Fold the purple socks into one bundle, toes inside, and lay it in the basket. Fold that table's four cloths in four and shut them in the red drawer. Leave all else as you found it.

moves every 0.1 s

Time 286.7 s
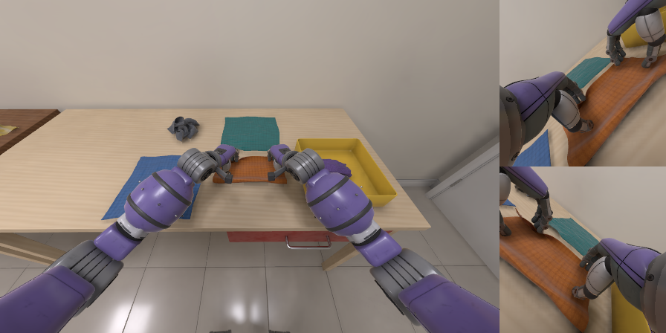C548 R523617356495596527481473594045t515516624i521577625m504577625r487578622e573594261 L483617356510596526466528410045t515483624i521423625m504423625r488423622e422591266 E500548

hold
R500501500t501497500
hold
R500498500 L499499500
R500495500 L498495501
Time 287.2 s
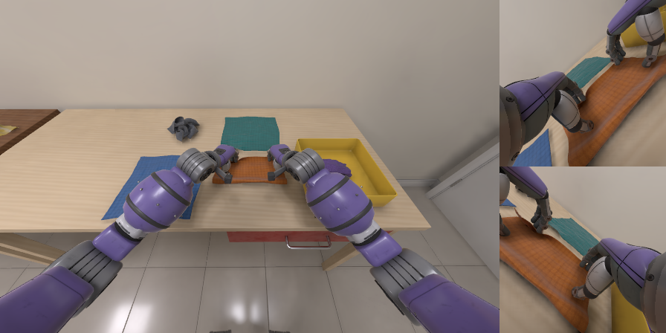C548 R523617356495596526481473594046t515516624i521577625m504577625r487578622e573594261 L483617356510596526466528410046t515484624i521423625m504423625r488423622e421591266 E500548

R500491502501500500500t500499500 L496492502500500500500
R500489504t500502500 L495490504t500499500
R500492506 L495494507t500497500
R500496509 L495498511
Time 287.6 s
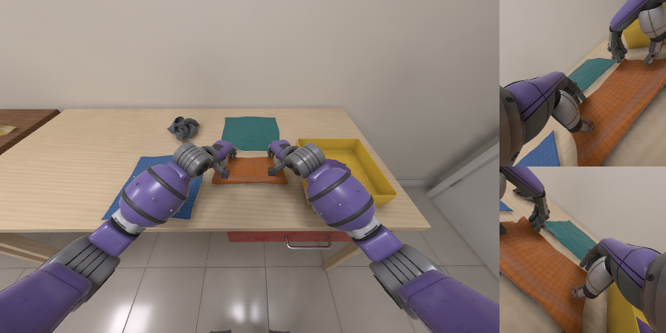C548 R523613358495596527481472594046t515516625i521577625m504577625r487578622e573593263 L481614358510596526466528410047t515485624i521423625m504423625r488423622e421589267 E500548

R501499513 L495501514t500498500
R500499516 L495502515
R499499516 L495501516t500499500
R499499516 L495502515
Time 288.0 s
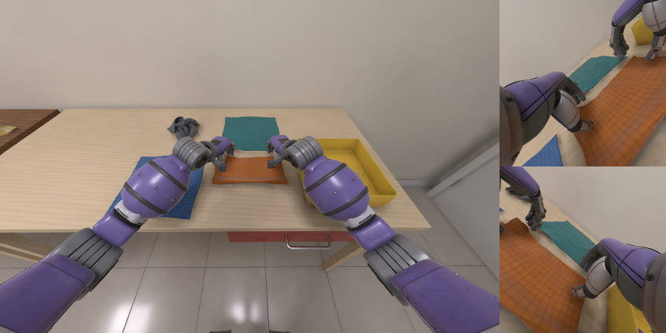C548 R523613364495596527481473594046t516516625i521577625m504577625r487578622e570591267 L479614365510596526466528410046t515484624i521423625m504423625r488423622e421587270 E500548

R500500516 L497502515
R499501515 L499503514
R499502514 L500502515
R499502514 L500503515
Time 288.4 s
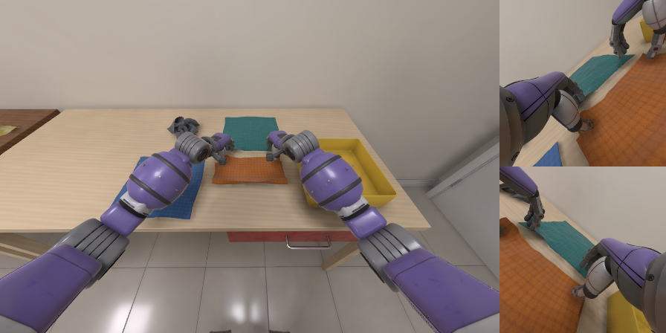C548 R523613371495596527481473594046t516516625i521577625m504577625r487578622e568588271 L478615371510596526466528410045t515484624i521423625m504423625r488423622e424585274 E500548

R499503513 L500503514
R499503513 L500503514
R499504510 L500502512
R499504507 L500501510
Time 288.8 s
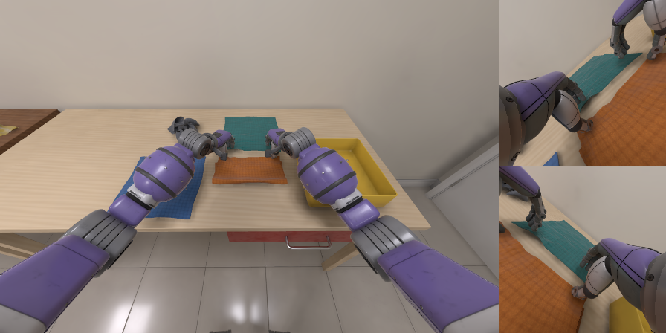C548 R522615376494596527481472594046t516516625i521577625m504577625r487578622e565586275 L478617377510596526466528410045t515484624i521423625m504423625r488423622e427583278 E500548

R500503504 L500501505
L500501502
hold
L500500500
hold
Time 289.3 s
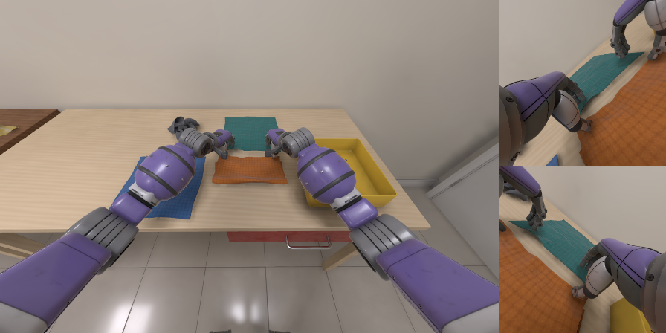C548 R522615377495596527481472594046t516516625i521577625m504577625r487578622e564586275 L478617378510596526466528410045t515484624i521423625m504423625r488423622e428583279 E500548

R500500501 L499499502
R501500503 L498498504
R501501504 L497498507
R501502505 L497499507
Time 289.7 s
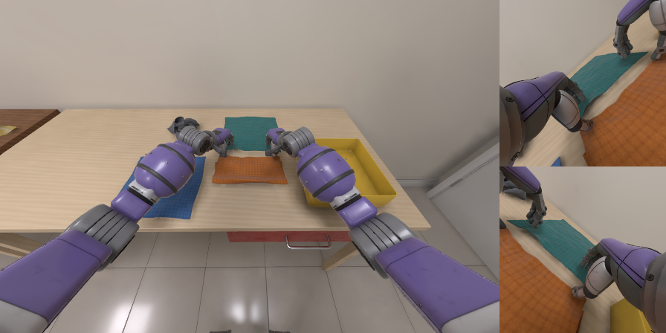C548 R523616378495596527481472594046t516516625i521577625m504577625r487578622e564586276 L477616380510596526466528410045t515484624i521423625m504423625r488423622e428582280 E500548

R501503503 L498500505
R501504501 L499502503
R501504500 L500504501
R500503500 L500504500
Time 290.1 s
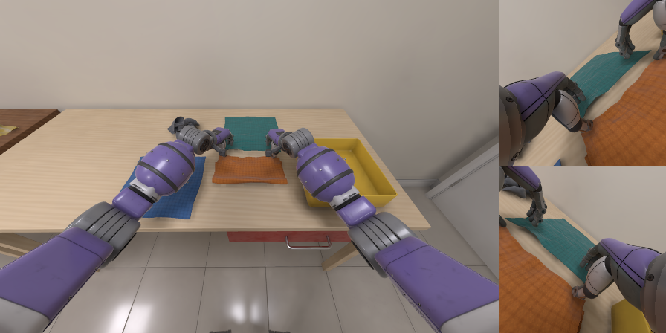C548 R523617379495596527481472594046t516516625i521577625m504577625r487578622e564585276 L477617381510596526466528410045t515483624i521423625m504423625r488423622e429581281 E500548

L500503500499500500500
R500502500
L500502500
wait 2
R500501500 L500502499
R500501499t499500500 L500502497
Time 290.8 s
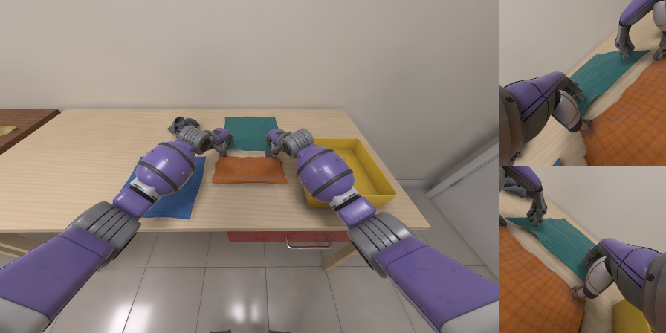C548 R523617378495596527481472594045t515517624i521577625m504577625r487578622e564585276 L477617381510596525466527410044t514482624i521423625m504423625r488423622e429581281 E500548

R500501497 L499502495
R500501496 L499502493t501502500
R500501496t500499500 L500502492t501503500
R500501495 L500502492501500500500t501504500e493503494
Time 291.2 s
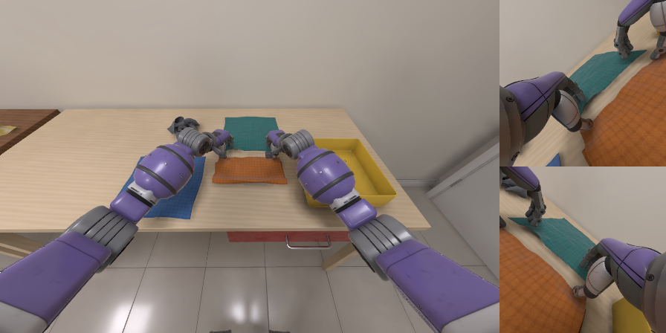C548 R523618377495596527481472594044t514518624i521577625m504577625r487578622e564586275 L477617379510596525466527410043t515481624i521423625m504423625r488423622e428582279 E500548

R500501495 L499502492
R500501495t501498500 L499502491t501505501
R500501496t501497500 L499502491
R500501496 L499503492t501506501
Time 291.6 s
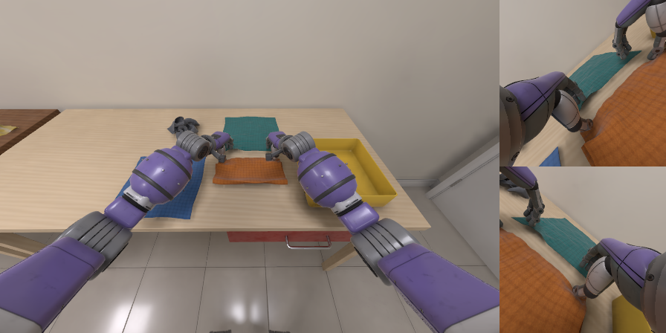C548 R523618375495596527481472594043t515519624i521577625m504577625r487578622e565587274 L477617375510596526466528410043t515481624i521423625m504423625r488423622e425583277 E500548

R500501496 L499503493
R500502497t500497500 L499503494
Lt501507501
R500501499t500496501
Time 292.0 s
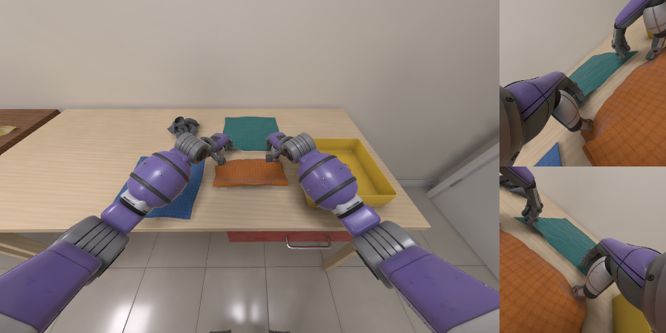C548 R523618374495596527481472594044t515518624i521577625m504577625r487578622e566588273 L477617373510596526466528410043t515482624i521423625m504423625r488423622e424584275 E500548

hold
Lt501507500
Rt500497500i500499500m500499500r500499500 Lt500505500i500501500m500501500r500501500
R501498501499499500500t500498500 L499500499499500500500t500503500
R501492500498496500500t500499500 L499494498498502501500t500502500
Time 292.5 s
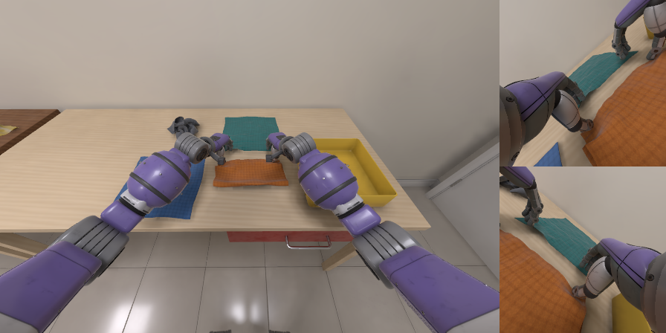C548 R523617373494596526480473594044t515517624i521576625m504576625r487577622e566588273 L477617373510596526466527410044t515483624i521424625m504424625r488423622e424584276 E500548

R501484500498493499500t500503500r500495500 L499486498497505501500t500498500i500501500r500505500
R501480499497490499500t500501500r500498500 L500481498497506501500t500491499i500504500m500501500r500505500
R501484498497488499500t500502500r500496500 L499486498497508502500t500497500i500502500m500502500r500501500
R501492498497486498500t500506499i500496500m500498500r500497500 L500493498497511502500t500497500i500502500r500503500
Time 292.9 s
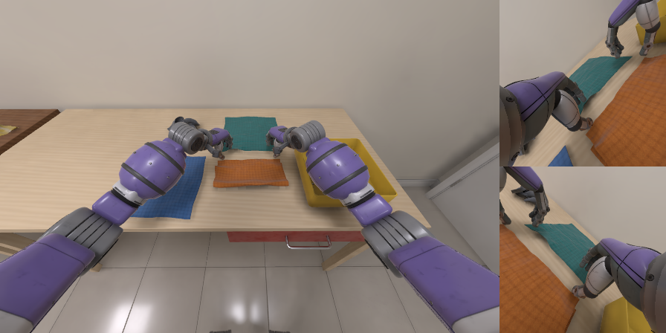C548 R523610373493597522467477592043t515518624i521576625m504576625r487574622e570583276 L477611371509597521457523412038t515479624i521427625m504425625r488427622e421580278 E500548

R501499498497484498500t500503500i500497500m500497500r500500499 L499499498497513502500t500502500m500500501r500501500
R501500498497483498500t500503500i500499500m500499500r500501500e510485509 L499500498497514502500t500499500i500501500m501500500r500501500
R500500498498484498500t500499500r500501500 L500500497497513502500t500494499i500504499m500502499r500499500
R500500497498484497500t500501500i500499500m500499500r500499500 L500500497498513503500t500498500i500502500m500503500
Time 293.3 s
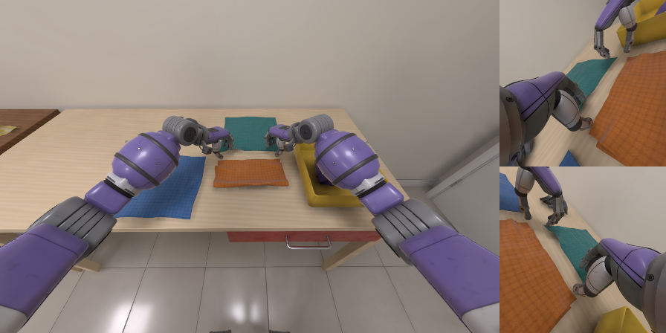C548 R523610372492598516448482583037t515522624i521573625m504574625r487573622e574577279 L476611370510598515442518420037t515479624i521428625m504426625r488429622e419575281 E500548

R500501496497484497500t500505499i500496500m500498500 L500500497498514503500t500498500i500502500m500501500
R500500497497483498500t500502500i500498500m500497500r500498500 L499500497497514502500t500502501i500499501r500501500
R500501496497484498500t500502500m500499500 L500500497497513502500t500500501m500501500
R499500496498484498500t500498501 L500501497498513502500t500495499i500503499m500502500r500502500
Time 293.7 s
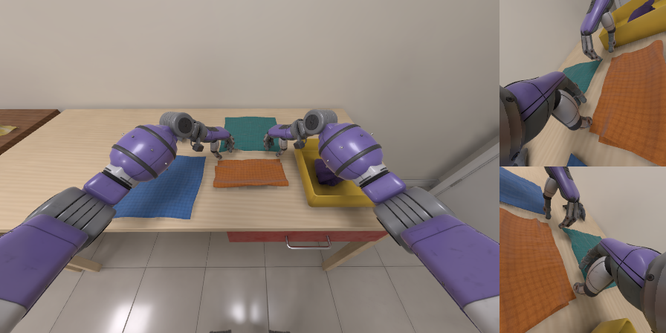C548 R523611370492599511428487569032t515524624i521571625m504572625r487571621e574573283 L476611369508599510427513433034t515477624i521429626m504427625r488428622e420572284 E500548

R499500495498484497500t500499500r500499500 L500501497498513502500t500499500i500502500m500503500
R499501495498484497500t500505499i500497499m500498499r500498500 L500502497497513503500t500499500m500501500
R499501495498484498500t500501500i500497500m500497500 L500501497498514503500t500499500r500501500
R499502495497484498500t500502500i500499500m500499500 L500502497498513502500t500494499i500503499m500501500r500501500
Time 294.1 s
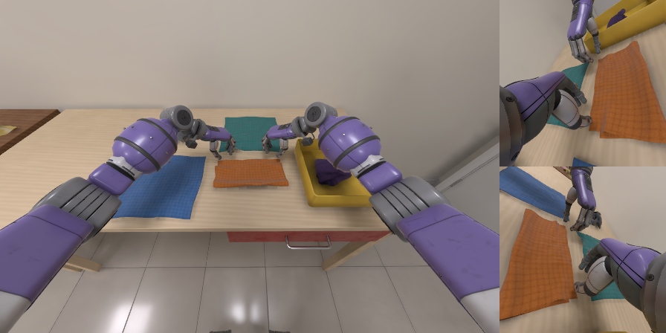C548 R523611368494600506414492550029t515526624i521570625m504571625r487570622e571569287 L476611367506600505415508449030t515475624i521431626m504430625r488430622e423569288 E500548

R499502495497486498500t500498501i500502501 L500501497498511502500t500501500i500501500
R499501496498489498500t500501500i500501500 L500502498498509502500t500502500m500502500
R499501497499494498500t501506499i500497500m500498500 L500501499499505501500
R500500499500498499500t501500500i500498500 L500500499
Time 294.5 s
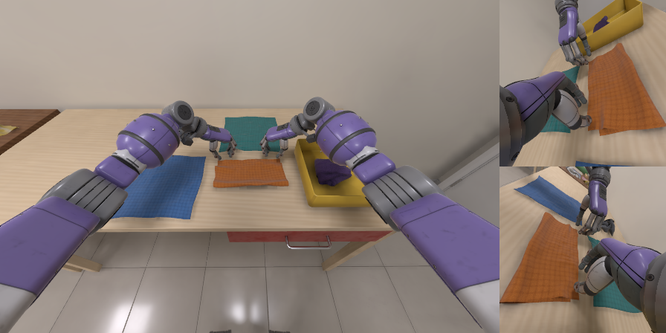C548 R522611365496600501406496532028t515527624i521569625m504570625r487569621e568566290 L476612366504600502407505463028t515475624i521432626m504431625r488431622e426567290 E500548

Rt500504500i500498500m500499500
Rt499497500i500501500m500499500 L500500500500500500500
Rt499497500i500501500
Ri500501500
